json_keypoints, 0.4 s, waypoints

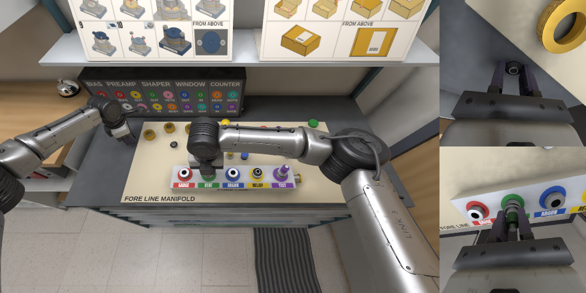R 456 37 98, 0 0 -100, 0 -100 0, 21. L 629 374 16, 0 0 -100, -87 -50 0, 29. Base. Head 0 59. Camera 228 0 606, 52 0 -85, 0 -100 0
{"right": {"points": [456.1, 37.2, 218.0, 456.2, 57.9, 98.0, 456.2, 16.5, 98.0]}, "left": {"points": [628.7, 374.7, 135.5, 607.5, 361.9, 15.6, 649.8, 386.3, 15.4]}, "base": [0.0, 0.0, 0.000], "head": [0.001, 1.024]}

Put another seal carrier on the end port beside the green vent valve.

{"right": {"points": [455.7, 37.4, 217.0, 456.0, 64.9, 96.9, 456.0, 9.6, 97.0]}, "left": {"points": [620.3, 362.2, 171.4, 612.0, 356.8, 51.4, 628.8, 368.1, 51.4]}, "base": [0.0, 0.2, 0.000], "head": [0.000, 1.024]}
